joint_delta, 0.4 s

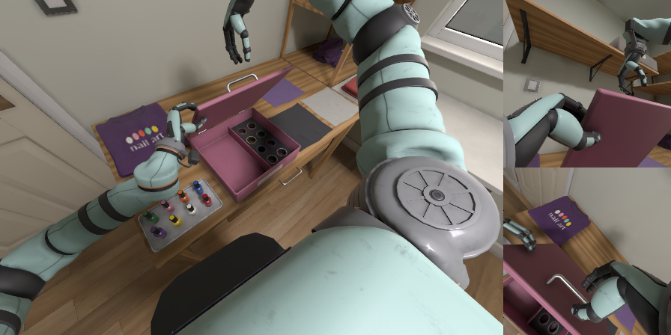R joints 92 67 -55 84 141 -130 77, 512 -271 380, -46 -7 -88, 87 13 -47, 30, tips 13 18 105, 18 61 105, 3 61 105. L joints 56 25 -62 112 -14 -54 142, 481 -128 281, 35 -88 -31, -82 -12 -56, 15, tips 13 -25 105, 18 -53 105, 4 -52 105. Torso joints 257. Base. Head -32 52. Camera 113 -40 590, 43 -32 -84, -52 -85 6

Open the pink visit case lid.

R420643619726446620480502t500499500i500501500m500500500 L513508506490522514517498t500497499i500500500m500500500 B500500500
